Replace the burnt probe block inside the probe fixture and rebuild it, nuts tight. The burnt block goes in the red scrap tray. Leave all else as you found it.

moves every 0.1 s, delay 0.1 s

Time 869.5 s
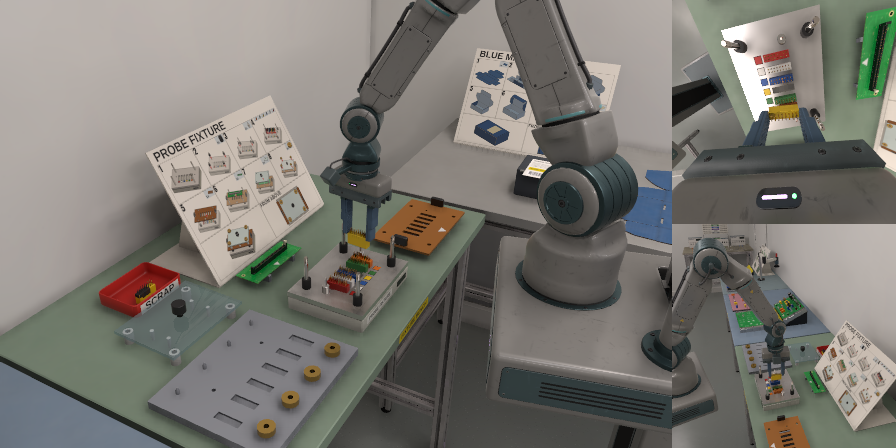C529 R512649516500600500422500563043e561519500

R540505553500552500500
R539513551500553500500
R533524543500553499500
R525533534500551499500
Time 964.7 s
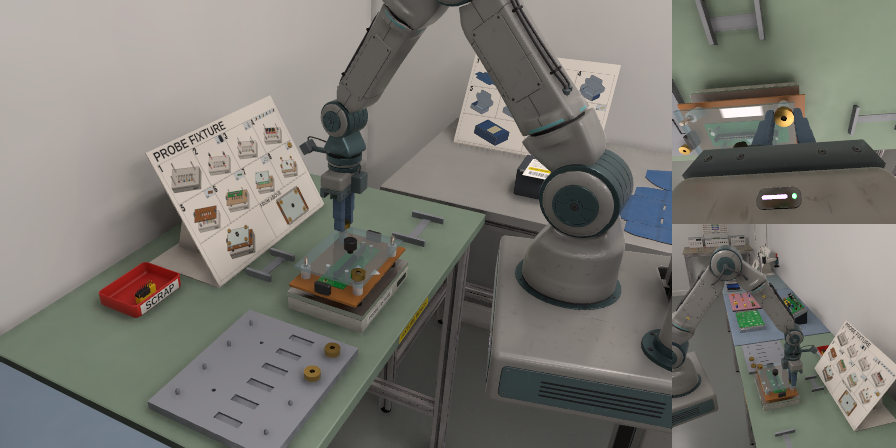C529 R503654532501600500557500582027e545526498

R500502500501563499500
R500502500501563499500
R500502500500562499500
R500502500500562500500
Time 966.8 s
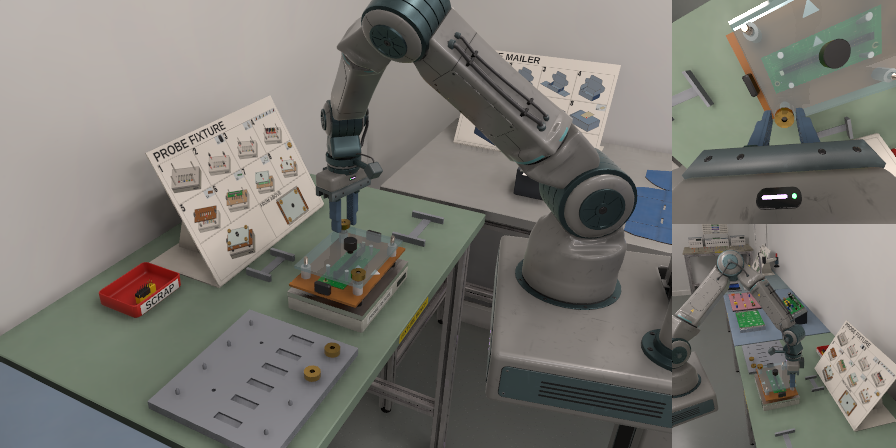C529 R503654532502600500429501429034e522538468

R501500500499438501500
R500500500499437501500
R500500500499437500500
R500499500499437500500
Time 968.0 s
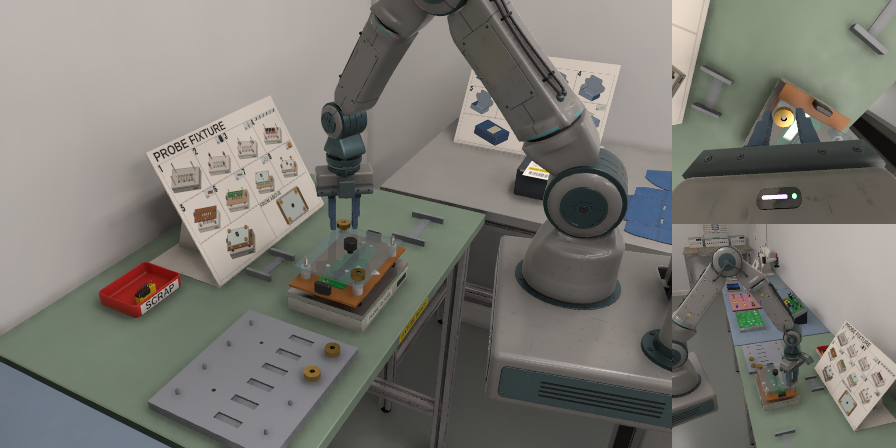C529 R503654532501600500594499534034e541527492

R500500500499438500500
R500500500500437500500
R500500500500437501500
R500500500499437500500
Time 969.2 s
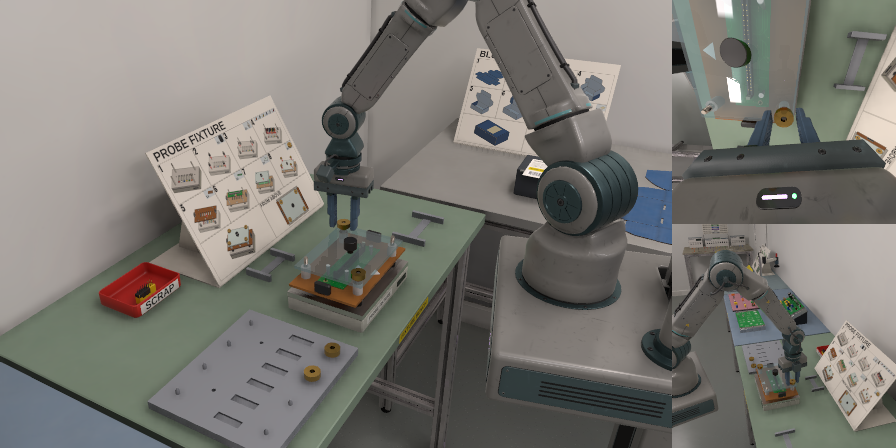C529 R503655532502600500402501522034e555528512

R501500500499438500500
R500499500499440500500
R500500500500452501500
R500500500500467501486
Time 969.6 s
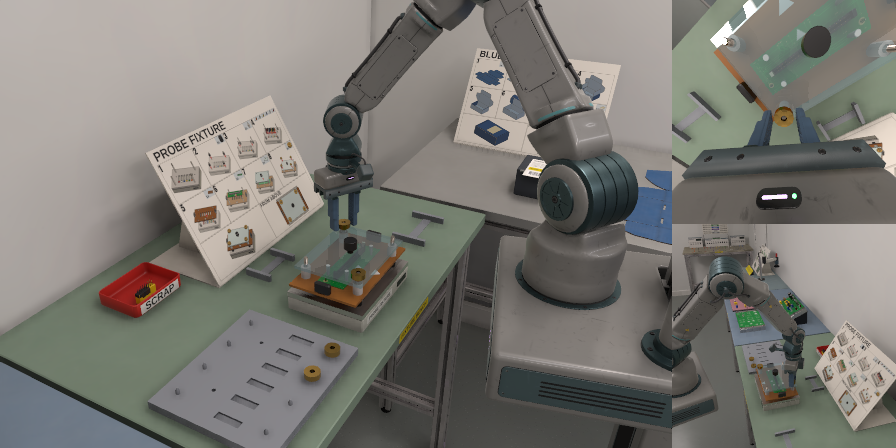C529 R504655532502600500421501439034e561531520

R500500499500484500500
R500500500500495500500
hold
R500500500500504500500
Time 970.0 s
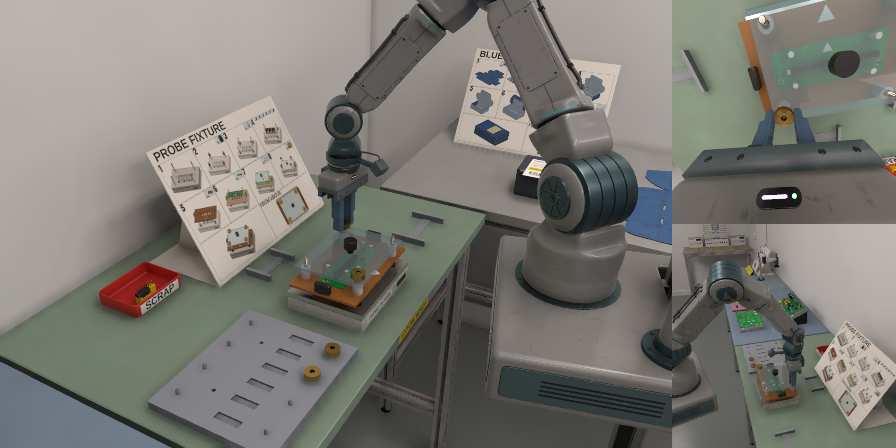C529 R503655532501600500443501418027e563533523

R500500500500525500490
R500500500500547500500
R500500500500559500500
R500500499500561500500
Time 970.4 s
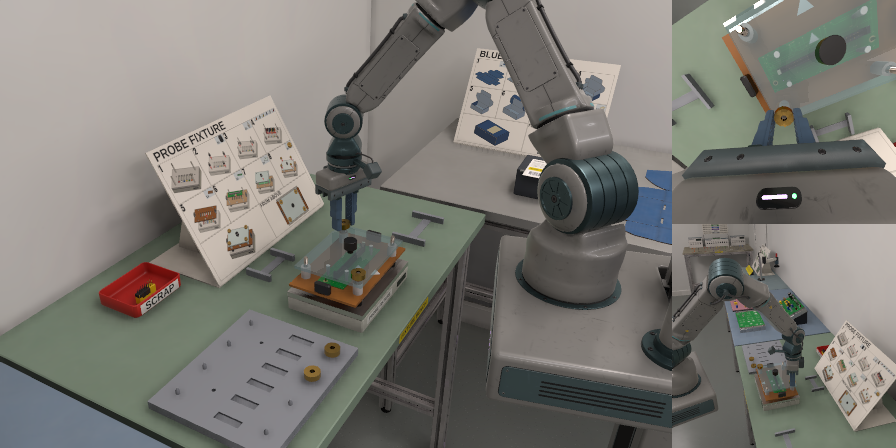C529 R503655532501600500414501450026e560530518

R500500499500562500500
R500501499500562499500
R500501499500562499500
R500501499500561499500
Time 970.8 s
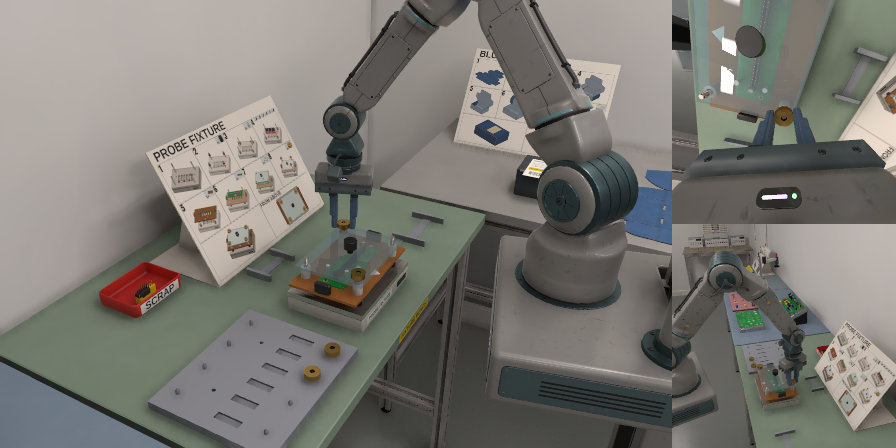C529 R504655532501600500406501535026e554528510

R500501499500561500500
R499501499500562500500
R499501499500562500500
R499501500500561500500
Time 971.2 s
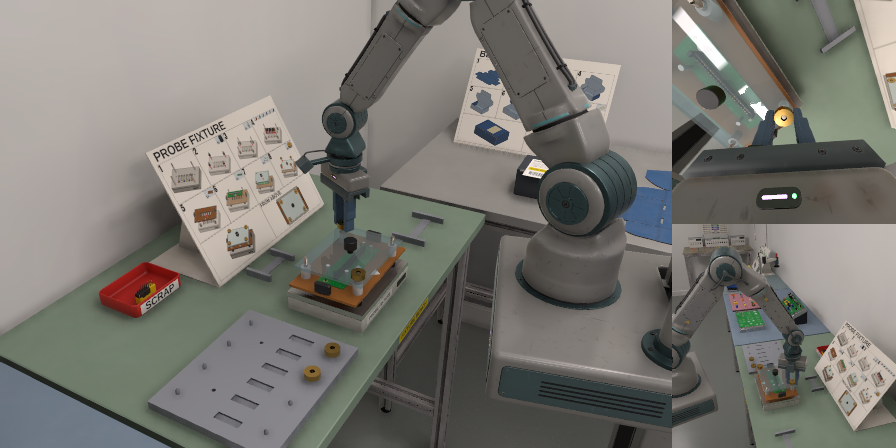C529 R504654532501600500468500595026e549526503

R499501500500561500500
R499501500500562499500
R499501500500562500500
R499501500500561500500
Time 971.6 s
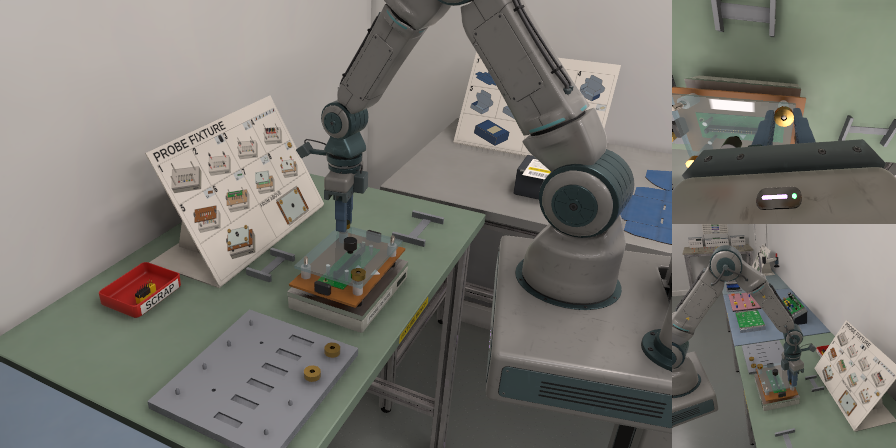C529 R504654532501600500542499591026e545526498

R500501500500561500500
R500501500500562500500
R500502500501562499500
R500502500501562499500
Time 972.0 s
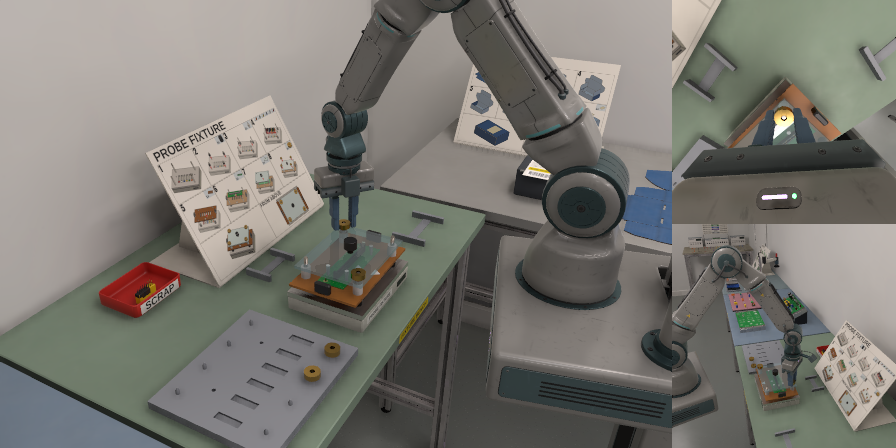C529 R503654532501600500597499525026e540527491

R500502500500562499500
R500502500500561500500
R501502500500561499500
R501502500500562499500
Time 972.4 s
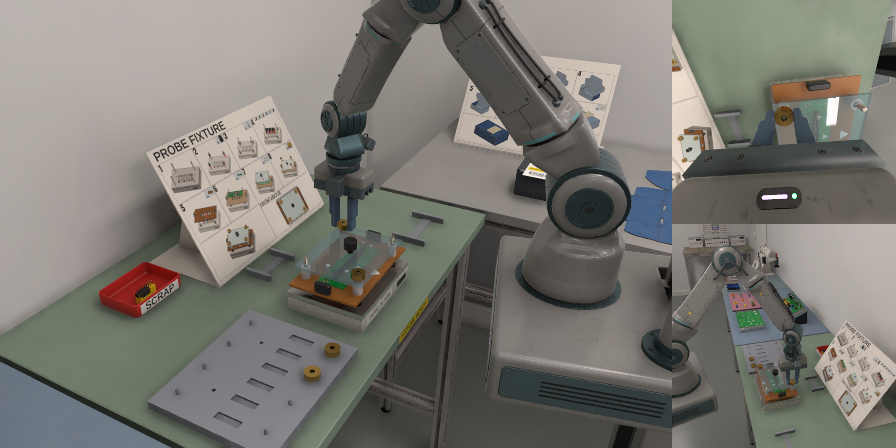C529 R503654532501600500581499441026e534529483

R501502500501562499500
R501502500501562499500
R502502500501562499500
R502502500501561499500
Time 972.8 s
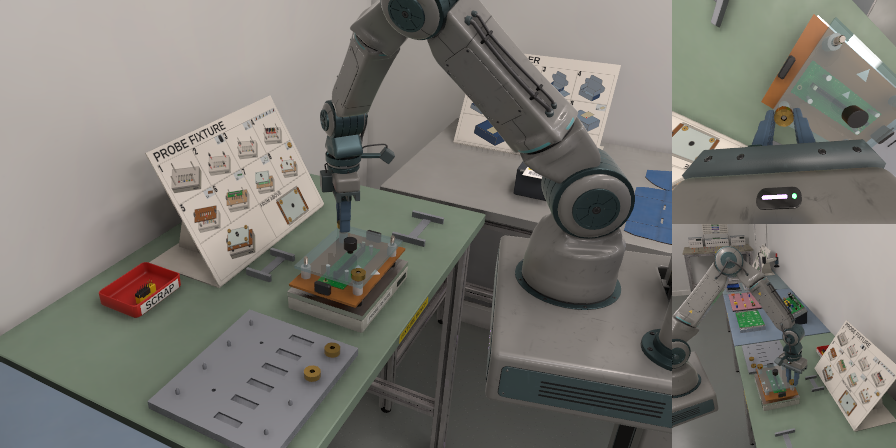C529 R503654532501600500494500400026e526534474

R502502500501561499500
R502503499501559499500
R502503499501548499500
R502503499500533499500
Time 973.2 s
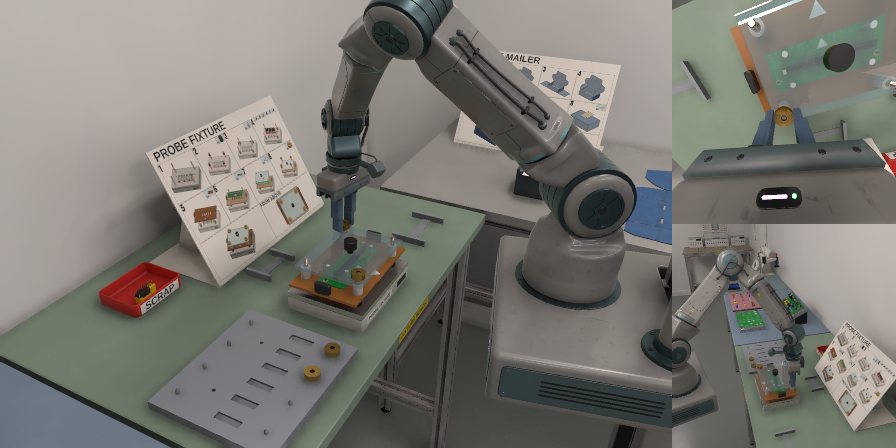C529 R503654532500600500428500431026e522538468

R502502499500518499500
hold
hold
hold
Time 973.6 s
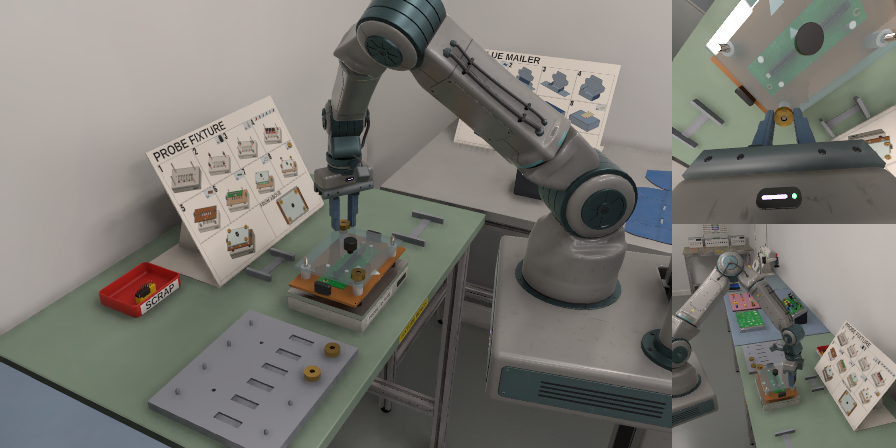C529 R503654532500600500411501455027e520540465

R501503499499501499516
hold
hold
hold
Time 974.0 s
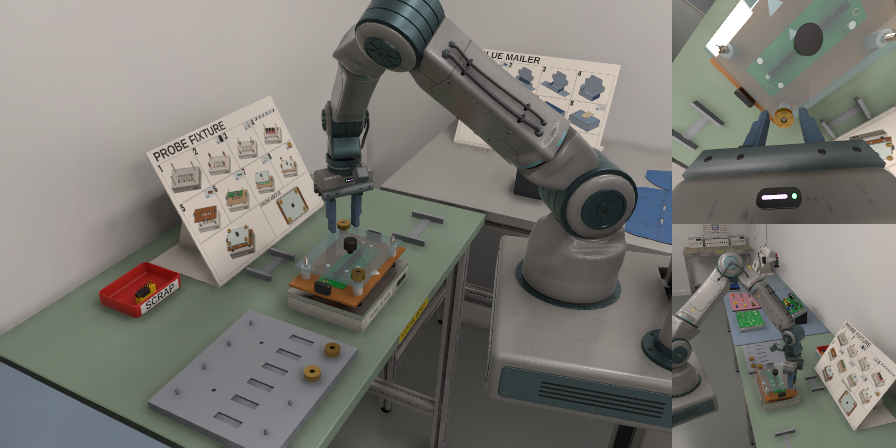C529 R503655532501600500410501456043e519541465

R501494500500492500500
R500484501500478500500
R499478494500463500500
R497480483500450500500
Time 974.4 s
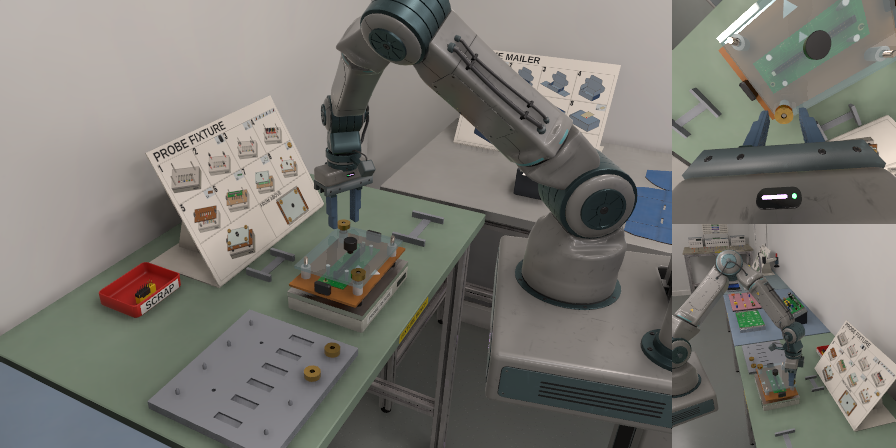C529 R503649531501600500426501432043e524536466

R494485465500442500500
R492490449499439500500
R490494437499439500500
R489498432499440500500
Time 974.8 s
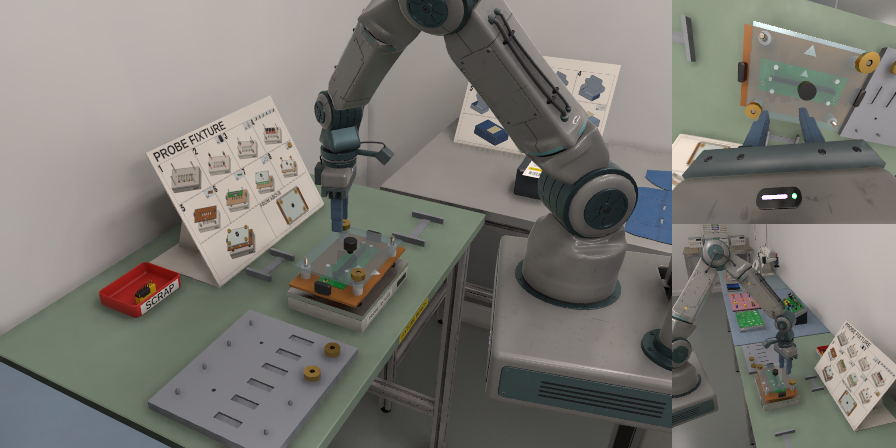C529 R500645512501600500502500400043e536525460

R489502431499440500500
R489507432499440500500
R490512432499440500500
R490516433499439500500
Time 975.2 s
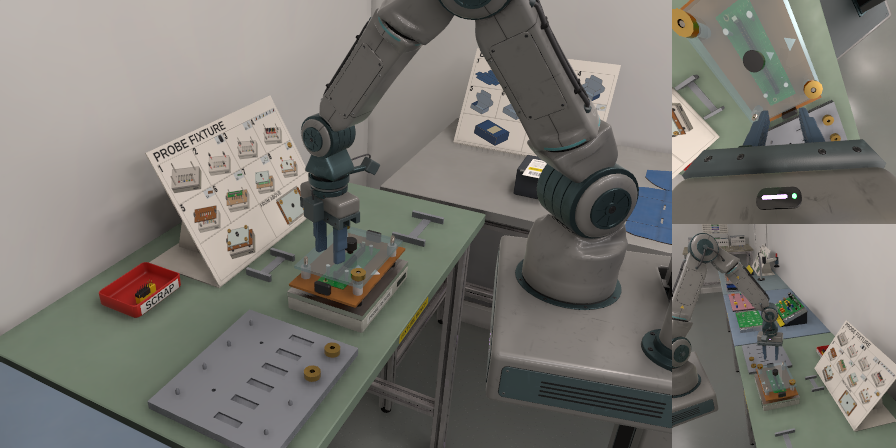C529 R496647488501600501570500429043e542522455

R490519434499439500500
R490522435499440500500
R490523437499440501500
R491524441499440501500
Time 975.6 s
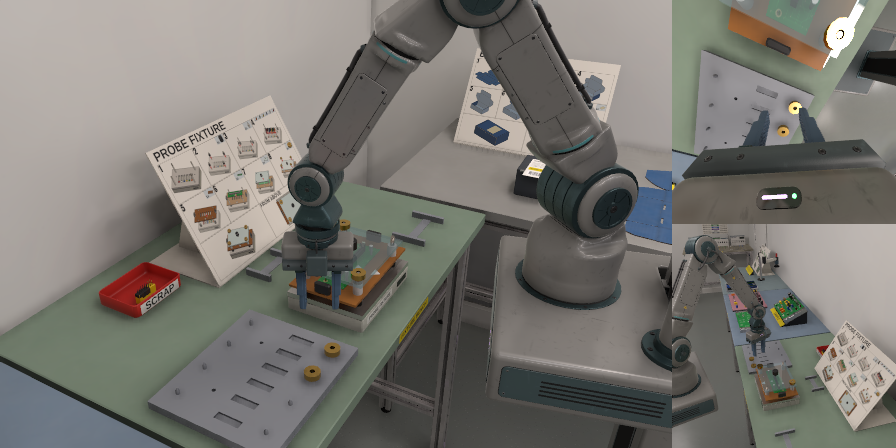C529 R491657458501600501598499519043e538525448

R493524454499445500500
R496526472499454500500
R498522488499469500500
R500515497499486500500
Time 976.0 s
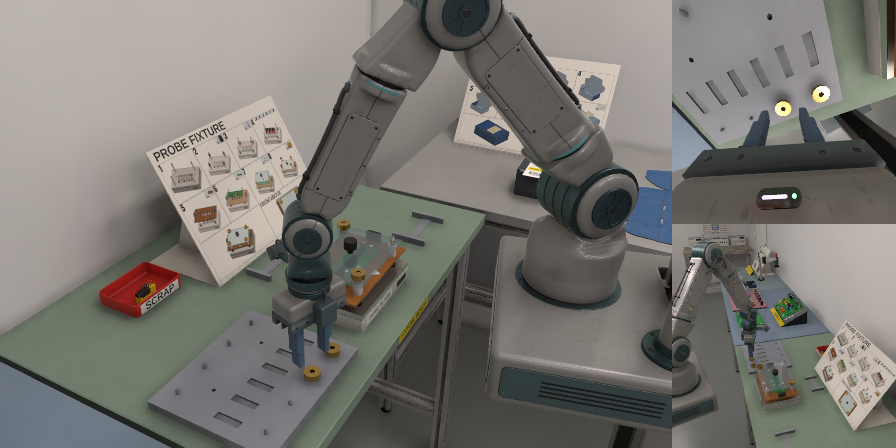C529 R489667444501600501566499575043e531531447

R500507500
hold
hold
hold
R501506500
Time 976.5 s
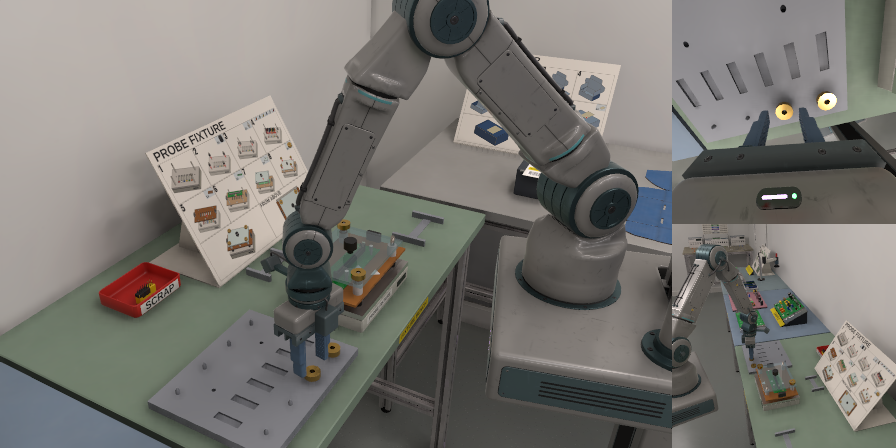C529 R489669444501600500563499577043e529532447

R501512499
R501515499
R500513500
hold
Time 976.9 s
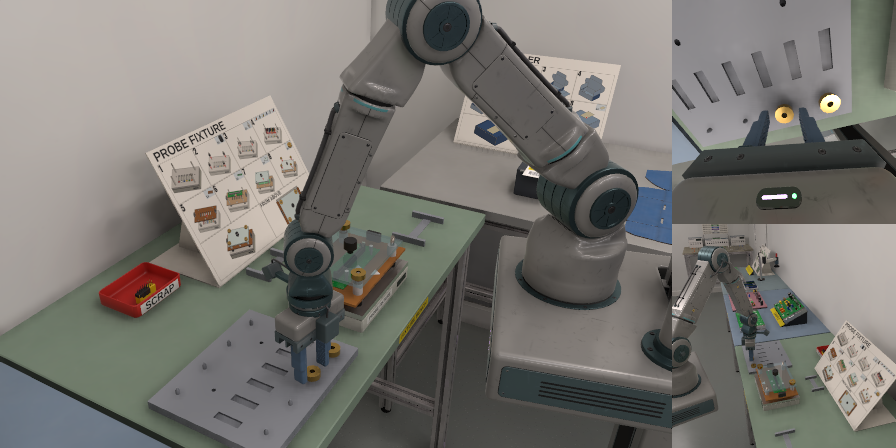C529 R489672444501600500564499577043e527535447

R500503501
R500500500
R500500500500500500481
hold
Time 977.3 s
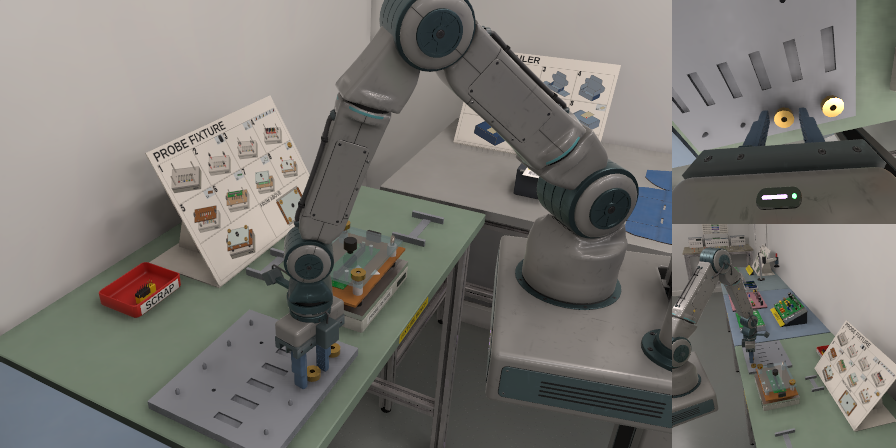C529 R489674444501600500564499577043e526536447

hold
hold
R500500500500500500494
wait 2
R500491500500486500500
R500482501500470501500
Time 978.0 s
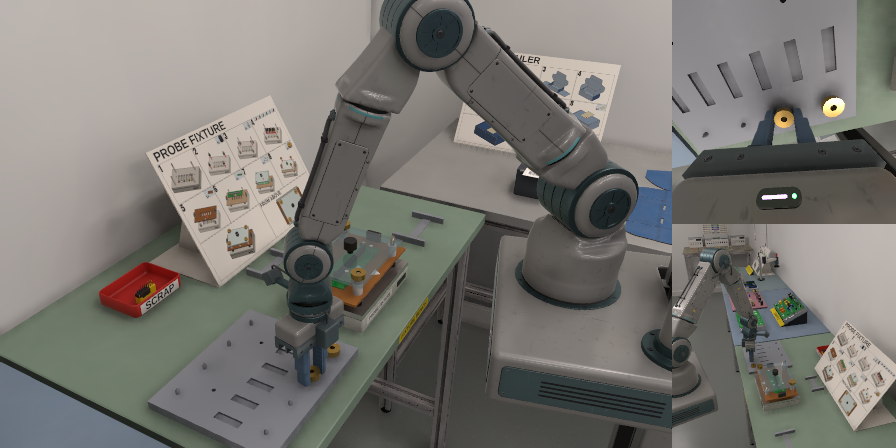C529 R489674444501600500563499578027e526536447

R500473504499454501500
R499470510500445500500
R498471525500440500500
R497474539500440500500
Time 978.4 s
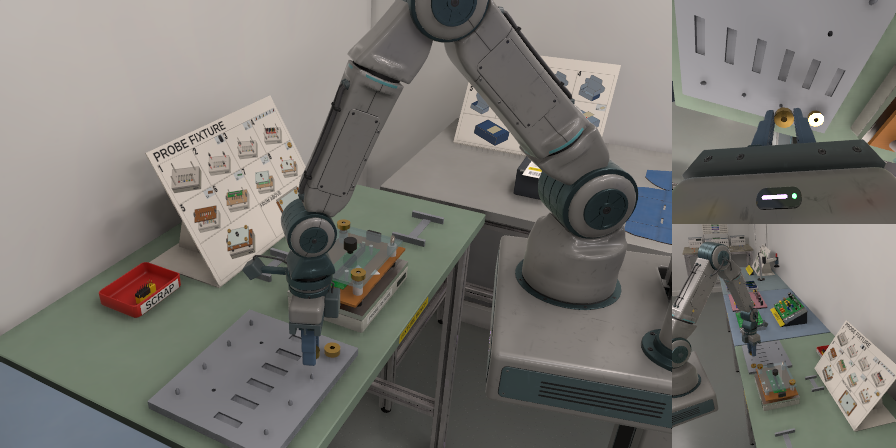C529 R488662448500600500488500599027e532528459

R496476550500440500500
R496476552500439501500
R496477550500439501500
R497478547500439500500
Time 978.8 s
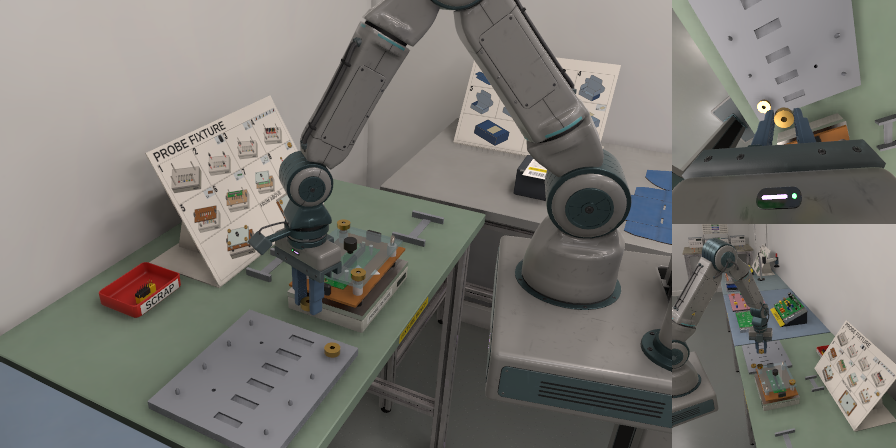C529 R487652469500600500417500556027e540524480

R497483539500439500500
R497488532500439501500
R497492533500439501500
R497493538501439501500
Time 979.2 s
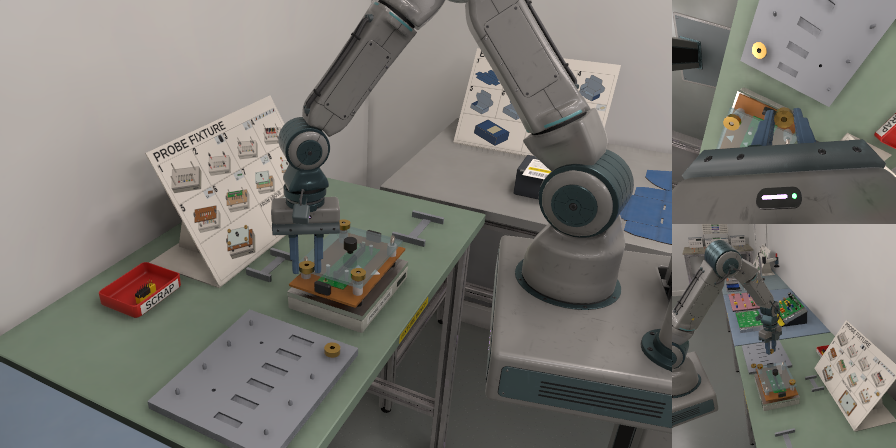C529 R486647482501600500401501483027e545524493

R497495541500440501500
R497498537500441501500
R498506526500449501500
R499513514501460500500
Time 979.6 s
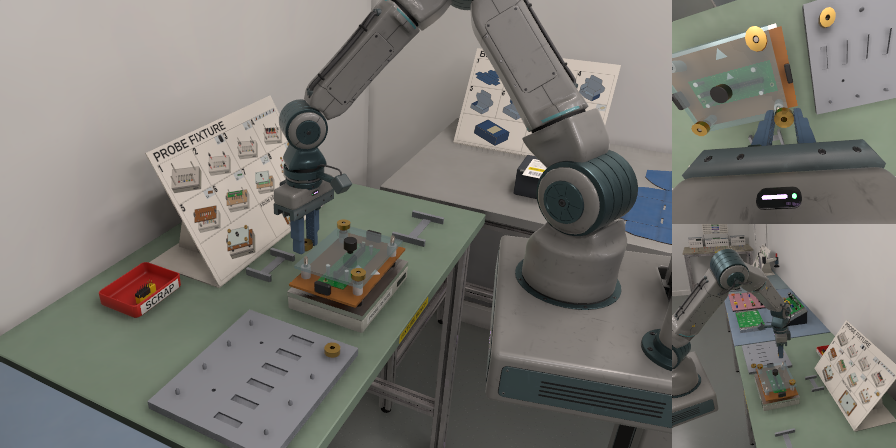C529 R485647498501600500454500411027e550531512

R499512505501477500500
R500508501
hold
hold
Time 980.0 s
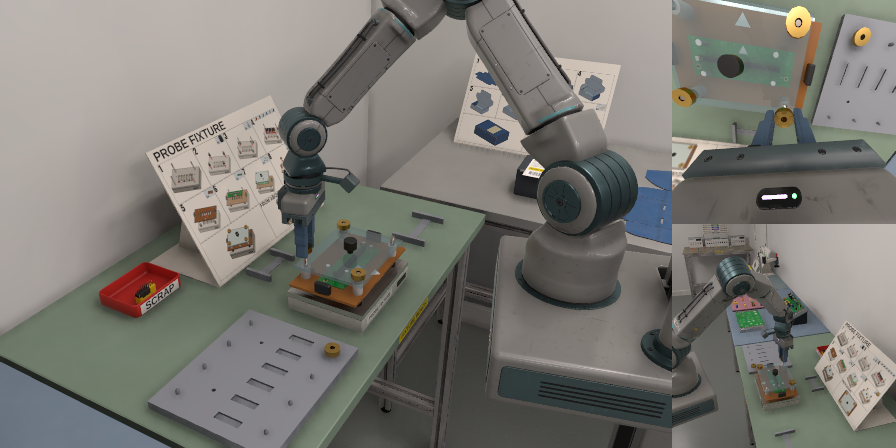C529 R485650500501600500473501404027e549534515

R499500500500500500500
hold
R500501500
R500504500
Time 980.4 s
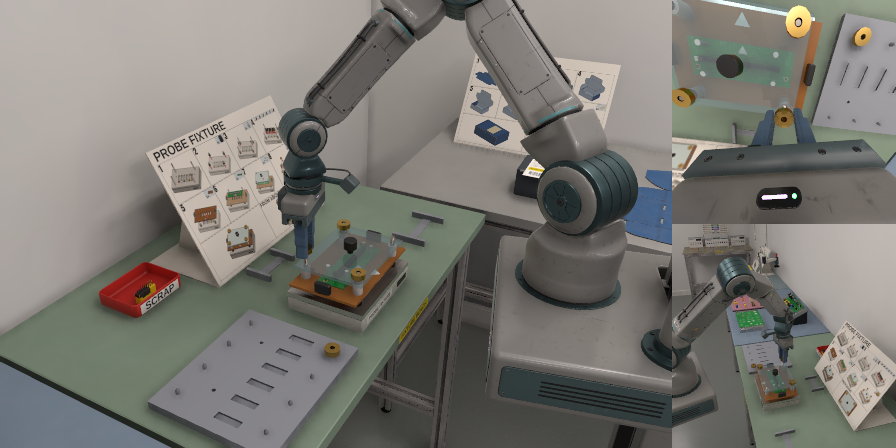C529 R485650500501600500473501404027e549534515

R500508499
R500510500
R500509500500504500500
R500506500500525500500
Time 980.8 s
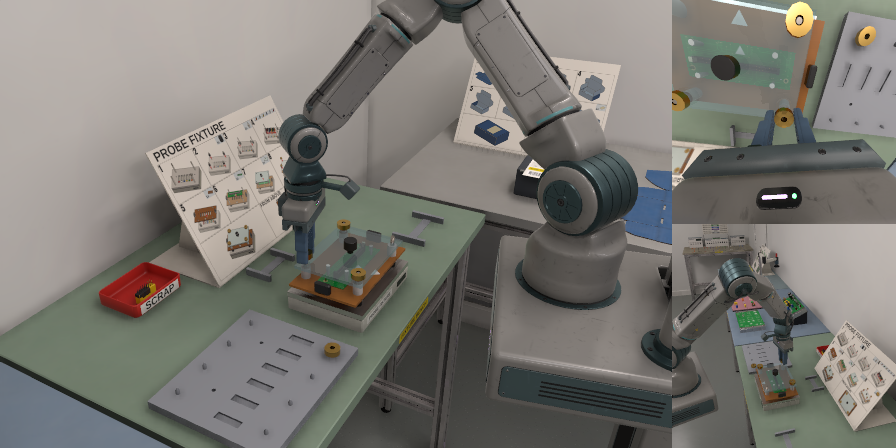C529 R485654499501600500473501404027e547535515

R500503500500547500500
R499501500500560500500
R499501500499563500500
R500502500499563500500
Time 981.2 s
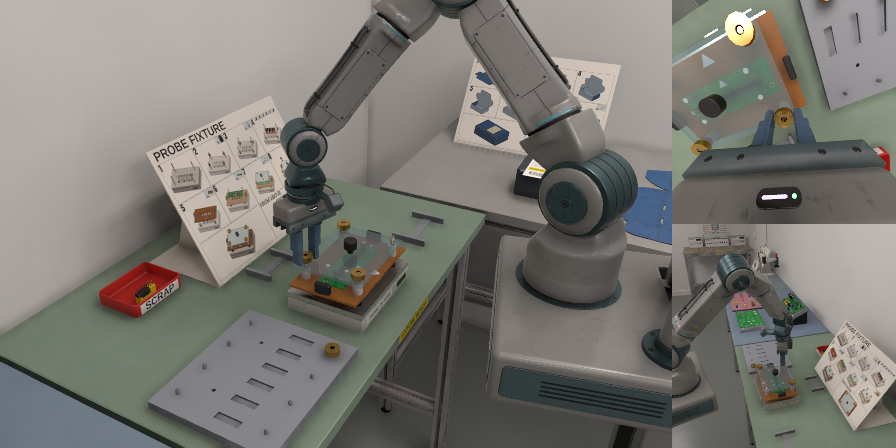C529 R485654499501600500419501441027e545533509

R500502500499563499500
R500502500500563499500
R500502500500563499500
R500502500500562499500
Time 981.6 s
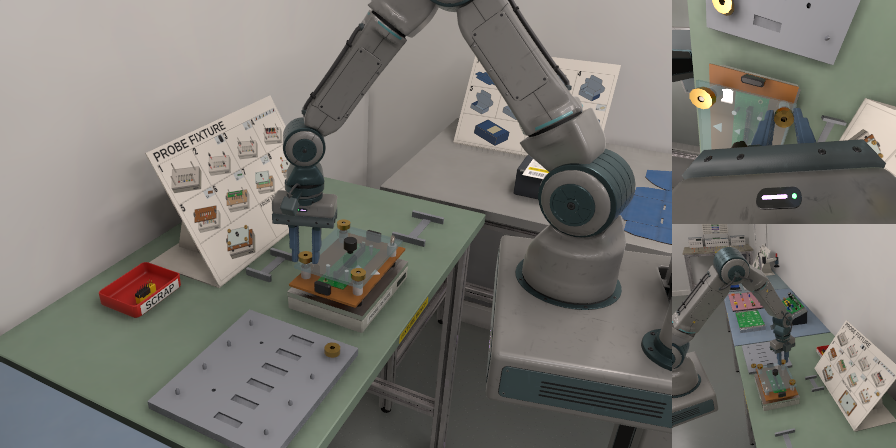C529 R485654499500600500407500537027e542528498

R501503500500562499500
R501503500500563499500
R501503500499563499500
R501503499499563499500
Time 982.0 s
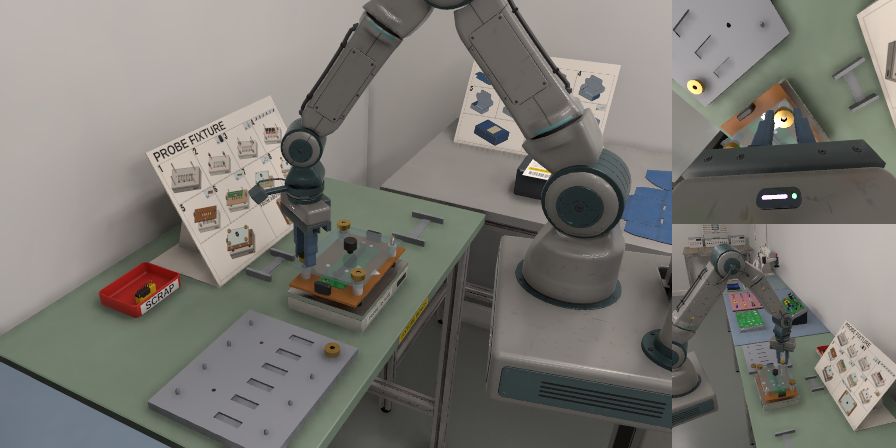C529 R485654500500600500471500596027e539527489

R501503499499563499500
R501503499500563499500
R501504499500563499500
R502504499499563499500
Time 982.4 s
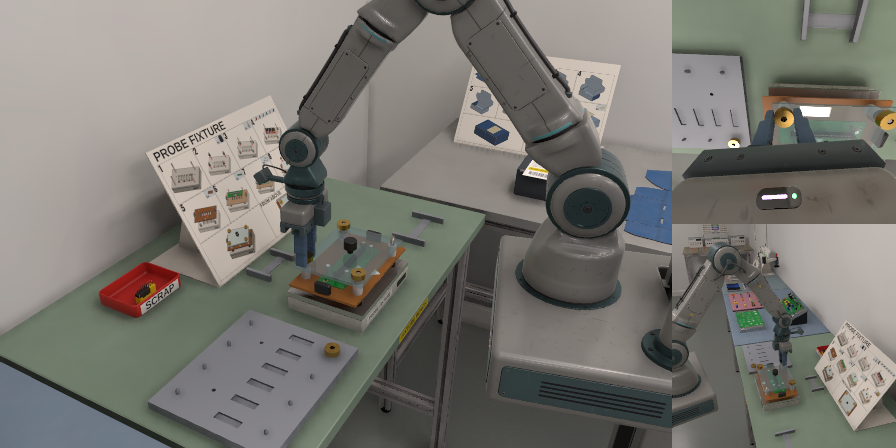C529 R485654500500600501557500582027e536527480

R502504499499563499500
R502504499499563499500
R502504499500562499500
R502505499500562499500
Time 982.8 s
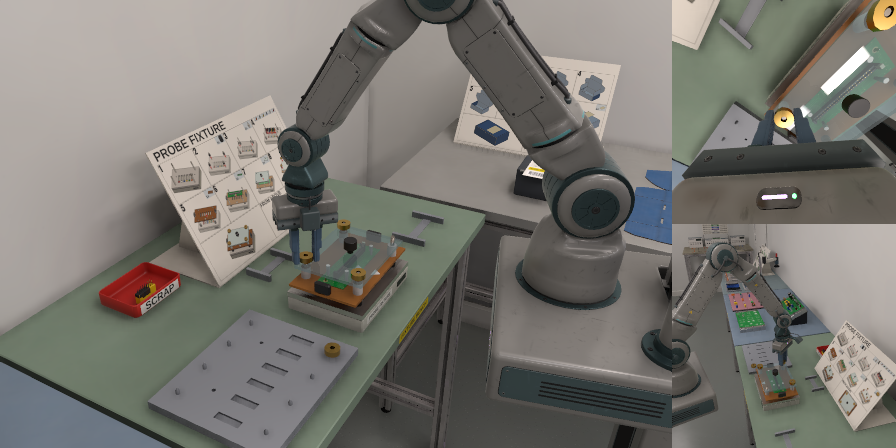C529 R485654500500600501598500518027e534527473

R502505499499563499500
R502505499499563499500
R502505499500563499500
R502505499500563499500e491510480
